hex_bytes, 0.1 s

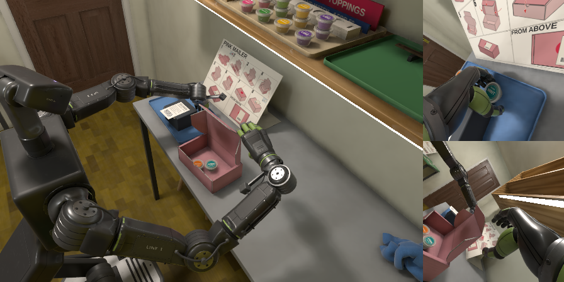R 115 723 772, -9 61 79, -46 -72 51, 68, tips 15 5 124, 21 88 125, 4 88 125, -13 89 122, -27 89 109. L -31 948 1198, 1 100 0, -6 0 -100, 62, tips 15 -8 124, 21 -85 125, 4 -85 126, -13 -86 122, -27 -87 110. Base. Camera 1775, 0 68 73, 100 0 0

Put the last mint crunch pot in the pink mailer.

80080080080080080049C80080080080080080080080080080080080080080080080080080080080080094C8007E48018008278018008278018008288008028187FB800800800
